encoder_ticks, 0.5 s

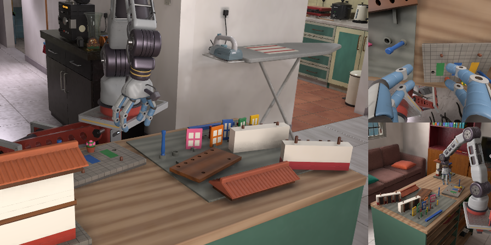R joints 48 17 121 -7 52 66, 538 -318 134, -18 5 -98, -33 -94 1, 65, tips 18 -40 147, 18 40 146, -18 40 146, -18 -40 146. Torso joints 398. Base. Camera 1217 -1428 603, -39 86 -34, 90 43 5
2597,2240,3421,1968,2638,2798,65,18,-40,147,18,40,146,-18,40,146,-18,-40,146,398,0,0,2048

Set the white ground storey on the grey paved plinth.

2432,2276,3349,1999,2652,2819,65,18,-41,147,18,40,146,-18,40,146,-18,-40,146,398,0,0,2048
